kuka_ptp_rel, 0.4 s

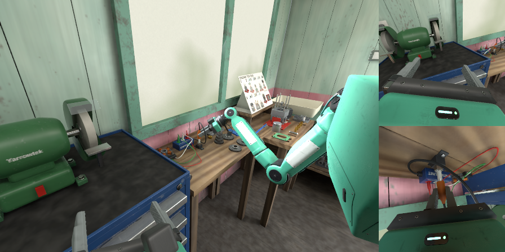R joints 21 7 23 103 38 -85 -41, 667 -358 93, 72 37 -58, -46 89 0, 20. L joints 12 7 38 134 69 -84 129, 512 347 282, 86 -51 -7, -50 -79 -34, 110. Torso joints 603. Base. Camera 320 482 539, 41 -82 -40, -89 -45 1

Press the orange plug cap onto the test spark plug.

R: PTP_REL {A1 -0.70, A2 -0.17, A3 0.03, A4 -0.64, A5 0.17, A6 1.11, A7 -0.78}
R: GRIP(0.0)
